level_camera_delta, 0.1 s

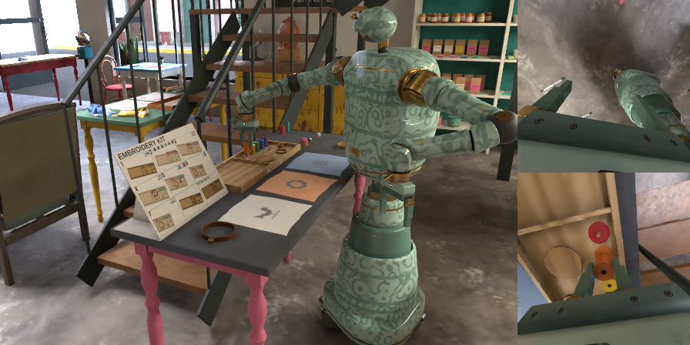R -66 609 2031, 0 100 1, -90 0 43, 31. L 418 629 1296, 0 100 0, -37 0 93, 110. Base. Camera 1520, -1 35 94, 100 2 0

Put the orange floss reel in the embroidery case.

R500505500500500500497 L500500500 B500500500
